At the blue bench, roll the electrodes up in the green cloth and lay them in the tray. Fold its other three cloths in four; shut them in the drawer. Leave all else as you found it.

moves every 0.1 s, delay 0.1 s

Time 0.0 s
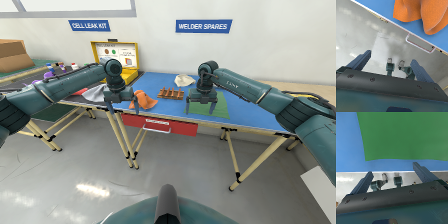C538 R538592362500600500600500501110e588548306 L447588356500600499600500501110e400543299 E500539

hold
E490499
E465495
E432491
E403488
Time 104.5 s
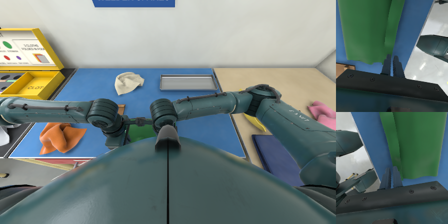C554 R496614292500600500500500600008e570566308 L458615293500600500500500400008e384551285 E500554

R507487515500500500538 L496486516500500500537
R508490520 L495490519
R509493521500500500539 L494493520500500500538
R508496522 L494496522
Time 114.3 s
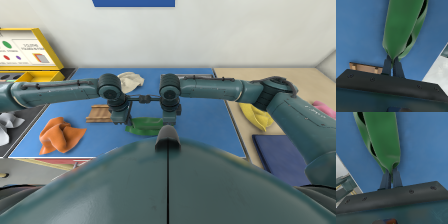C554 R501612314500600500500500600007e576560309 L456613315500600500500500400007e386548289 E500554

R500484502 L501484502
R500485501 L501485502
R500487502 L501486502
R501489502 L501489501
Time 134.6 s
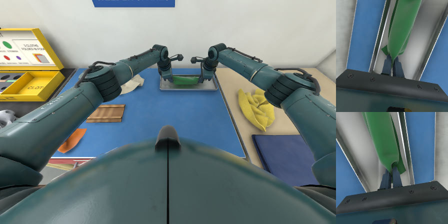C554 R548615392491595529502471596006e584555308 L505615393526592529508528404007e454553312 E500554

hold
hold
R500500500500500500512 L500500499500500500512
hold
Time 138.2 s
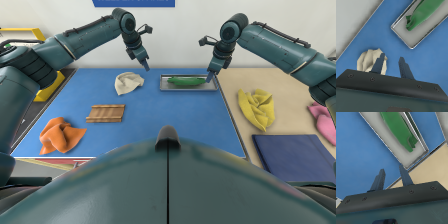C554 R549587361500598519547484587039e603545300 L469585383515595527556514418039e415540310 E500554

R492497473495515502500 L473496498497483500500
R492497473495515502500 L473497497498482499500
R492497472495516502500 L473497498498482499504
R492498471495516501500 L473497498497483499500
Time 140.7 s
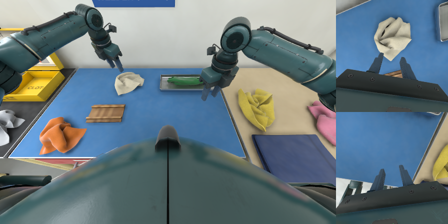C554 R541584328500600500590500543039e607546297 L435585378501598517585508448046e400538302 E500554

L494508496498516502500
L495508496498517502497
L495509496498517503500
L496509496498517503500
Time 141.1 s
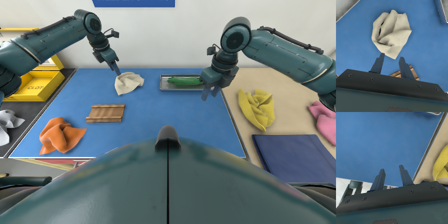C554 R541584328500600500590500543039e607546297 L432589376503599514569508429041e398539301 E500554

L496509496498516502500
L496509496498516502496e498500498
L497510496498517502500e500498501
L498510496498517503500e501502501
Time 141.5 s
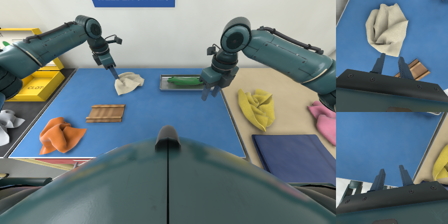C554 R541584328500600500590500543039e607546297 L431593374502599510549508413037e398540300 E500554

L498510496498516503500e501503501
L498511496498516502497
L499511496498516502500
L499511496498517502500
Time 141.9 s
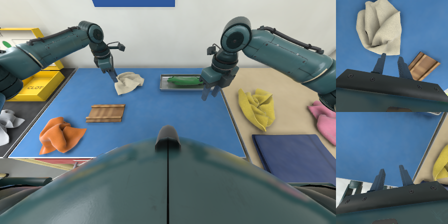C554 R541584328500600500590500543039e607546297 L430597373501600507526507404034e398541301 E500554

L500512496498517501500
L500512496498517501500
L500513496498517501500
L500514496498516500500
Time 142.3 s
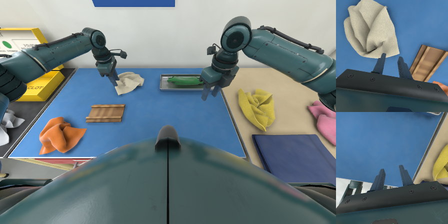C554 R541584328500600500590500543039e607546297 L429602371500600504501504400034e398543301 E500554

L500513497498515500500
L501511498499513500500
L501509498499510501500
L500506498499507501500
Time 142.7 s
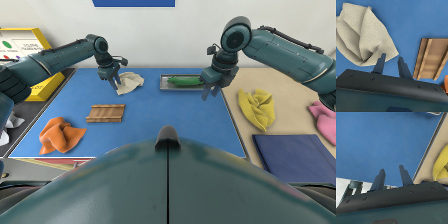C554 R541584328500600500590500543039e607546297 L430608369500600501477501403034e399546301 E500554

L499503499
hold
hold
hold
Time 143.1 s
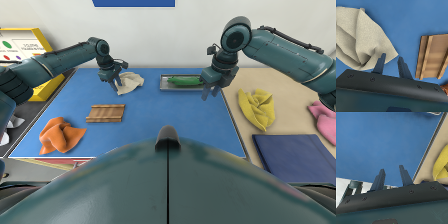C554 R541584328500600500590500543039e607546297 L429609369500600500473500404034e399546301 E500554

L500506501
L499513502
L499516501
L499516501
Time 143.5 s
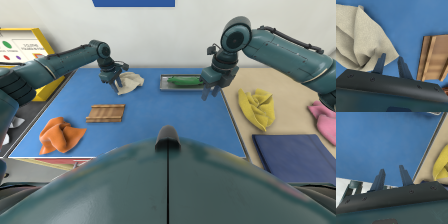C554 R541584328500600500590500543039e607546297 L429613369500600500473500404034e400547301 E500554

L499515502
L499514501
L499509501
L500503500
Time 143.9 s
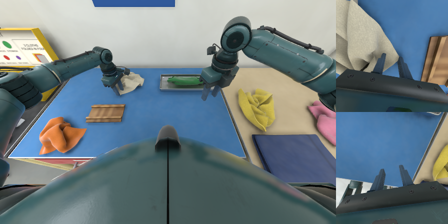C554 R541584328500600500590500543039e607546297 L429619370500600500473500404034e401550301 E500554

L500502500
hold
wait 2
L500502500500500500492
L500502501
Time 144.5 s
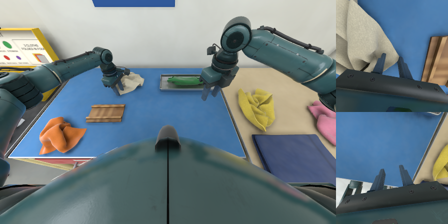C554 R541584328500600500590500543039e607546297 L429619370500600500473500404034e401551301 E500554

L501501502500500500490
hold
L500502502500500500496
L500502502
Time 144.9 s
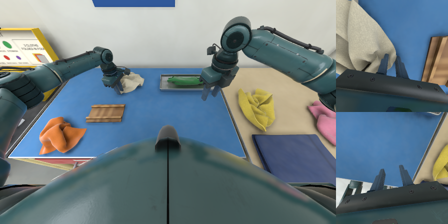C554 R541584328500600500590500543039e607546297 L429619370500600500473500404017e402551302 E500554

L501502502501500500493
L501502502
L501502502500500499495
hold
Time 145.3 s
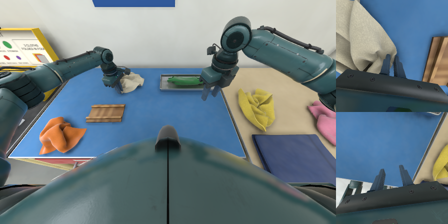C554 R541584328500600500590500543039e607546297 L429619371500600500473500404008e403551302 E500554

L501502502
hold
L501502502
hold
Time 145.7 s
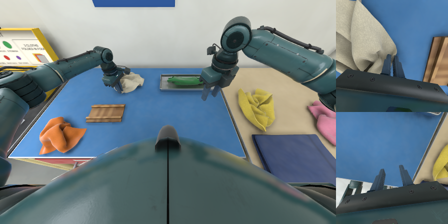C554 R541584328500600500590500543039e607546297 L429619372500600500473500404008e403551302 E500554

hold
L501502501
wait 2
R501500499 L501493501e499492501
R503500498500499500500 L501482501500500499500e497490500
R505500496500497500500 L501469501500499498500e494486498
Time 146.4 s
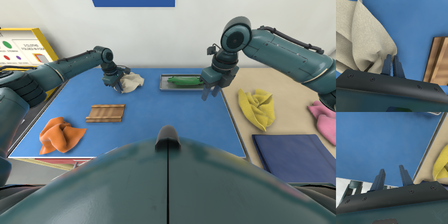C554 R541584328500600500590500543039e607546297 L429618372500600500473500404008e403550303 E500554

R506500495500496500503 L502462500500498498500
R506500494500496500500 L502457500500498498500
R506501494500497500500 L502457500500498497500
R506500494500497500500 L503457500500498495500
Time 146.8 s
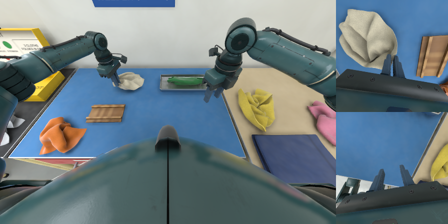C554 R543584326500600500588500547042e609546295 L430603372503600500475501403008e401544302 E500554

R507500495500496500500 L505458499499498492500
R507500495500496500500 L507458498499497490500
R506500494500496500500e504500495 L508457497499497490500e496484498
R506500494500496500503e506498494 L510457496499497490500e497483498
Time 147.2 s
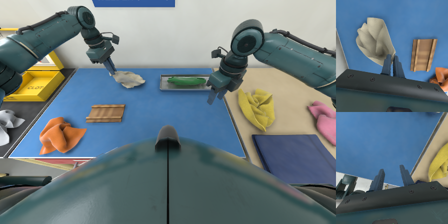C554 R546584324500600500586500552042e612546292 L432584372514599500479503402008e399538301 E500554

R507500494500496500500 L512457495499497489500
R507500495500497500500 L513458494499497489500
R506500495500497500500 L514458494499496489500
R506500494500496500500 L515461494499496490500
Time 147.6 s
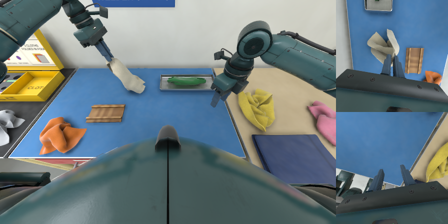C554 R549584321500600500583500556045e615545289 L437566370529596500484505401008e398532301 E500554

R506500494500496500500 L516462493498497490500
R507500495500496500500 L518463492498498490500
R507500495500496500503 L520464491498498490500e501488498
R506500494500497500500 L522465490498497490500
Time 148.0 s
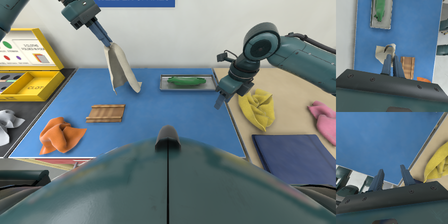C554 R551584319500600500579500561045e617545286 L444549367543590500489505401008e399528301 E500554

R506500494500497500500 L523465489498497490500
R507500494500496500500 L526466488498498490500
R507500495500496500500 L528467487498498491500
R507500495500497500500 L530467486498497491500
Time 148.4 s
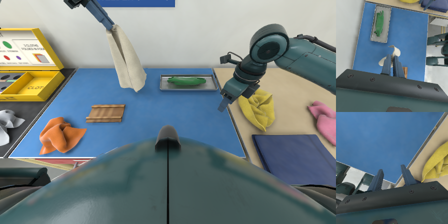C554 R554584316500600500576500565048e620545283 L454534362556583499494503400008e400523301 E500554

R506500494499497500500 L530468486498497490500
R505500495499496500500 L529471486498498491500
R505500496 L526476488499498492500
R504500497500498500500 L520483490499498494500e501495500
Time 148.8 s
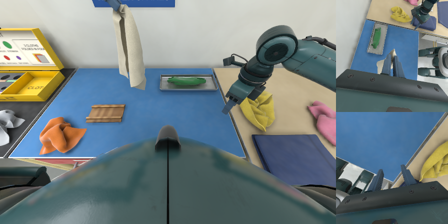C554 R557584314500600499572501570048e623544279 L468519356567574499498501400008e402521301 E500554

R503500498 L513489493499499496500e500495499
R501500499500499499500 L507494497
L503498499500500499500
hold
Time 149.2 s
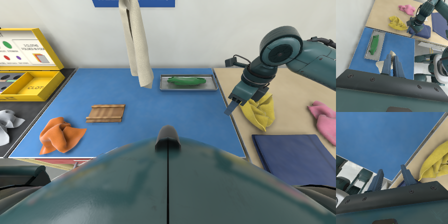C554 R558584313500600499571500571048e623544278 L473515353570571500500500400008e402519301 E500554

hold
hold
hold
E503490
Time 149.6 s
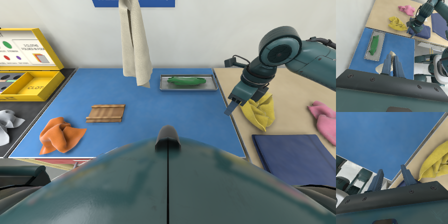C554 R558584313500600499571500571048e623544279 L473515353571571500500500400008e402520301 E500554

E511468
E519444
E523432
E518444
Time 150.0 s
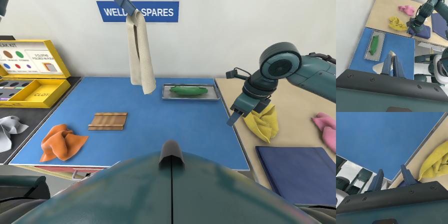C548 R561586310500600499573500568048e624546273 L477517353571571498496500400008e404522303 E502548

hold
hold
hold
hold
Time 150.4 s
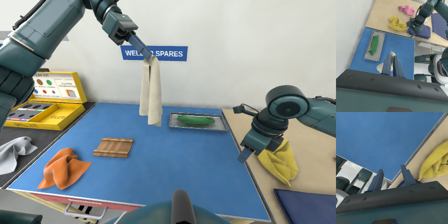C537 R566590304500600499577500564048e627550263 L485521352570571493490500400008e409525307 E506537

hold
hold
hold
hold
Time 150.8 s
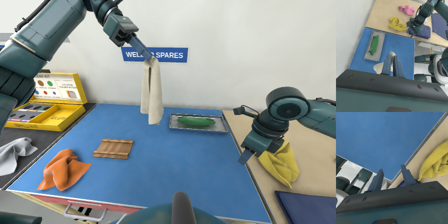C537 R566590304500600499577500564048e627550263 L485521352570571493490500400008e409526307 E506537

hold
hold
hold
hold
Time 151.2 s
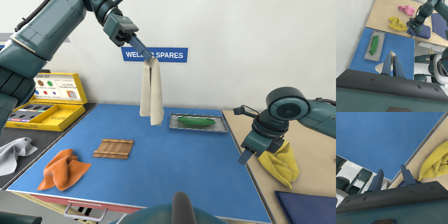C537 R566590304500600499577500564048e627550263 L485521352570571493490500400008e409526307 E506537

hold
hold
hold
hold
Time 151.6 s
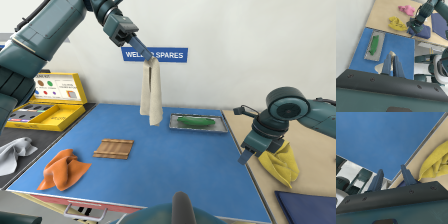C537 R566590304500600499577500564048e627550263 L485521352570571493490500400008e409526307 E506537

hold
hold
hold
hold
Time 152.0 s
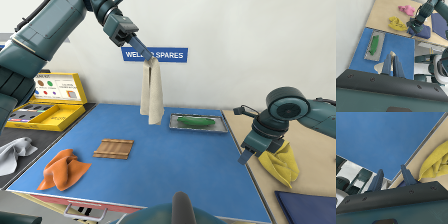C537 R566590304500600499577500564048e627550263 L485521352570571493490500400008e409526307 E506537

hold
hold
hold
hold
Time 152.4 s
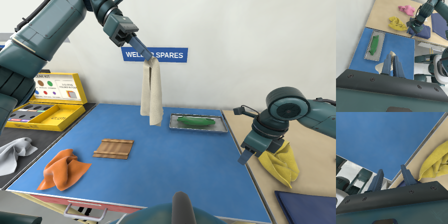C537 R566590304500600499577500564048e627550263 L485521352570571493490500400008e409526307 E506537

hold
hold
hold
hold
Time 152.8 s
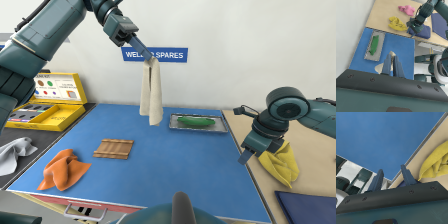C537 R566590304500600499577500564048e627550263 L485521352570571493490500400008e409526307 E506537

hold
hold
hold
R498500501501497502503
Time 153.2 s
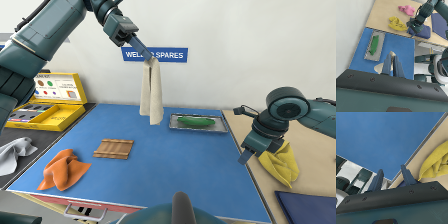C537 R566590304500600499577500564048e627550263 L485521352570571493490500400008e409526307 E506537

R496500503502494505504
R494500506503492508500
R492500507504489509500
R490500508504488509500
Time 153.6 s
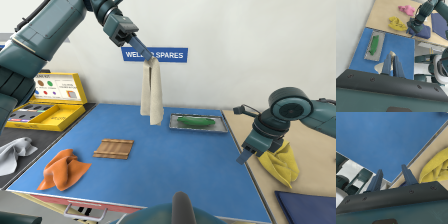C537 R564590306492600502571504571052e628551260 L485521352570571493490500400008e409526307 E506537

R489500509504488510504
R488499510504488510500
R488499510504487510500
R487499511504487510500
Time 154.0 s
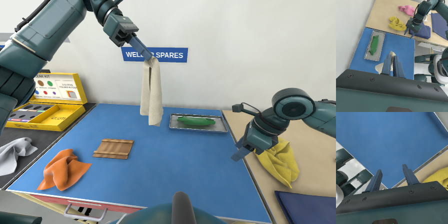C537 R559590309479598505557508581056e628552259 L485521352570571493490500400008e409526307 E506537

R486499511504488510504
R485499511504488510500
R485499511504488511500
R485499512505491512500
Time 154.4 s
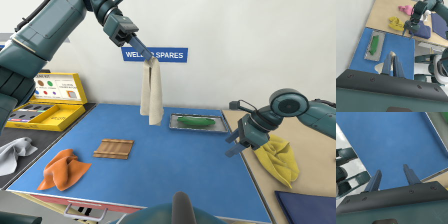C537 R553589313463593505539511591060e627554261 L485521352570571493490500400008e409526307 E506537

R484499514506494513503
R482499515506496515500
R480499516506496515500
R480499516506496515500e496508504
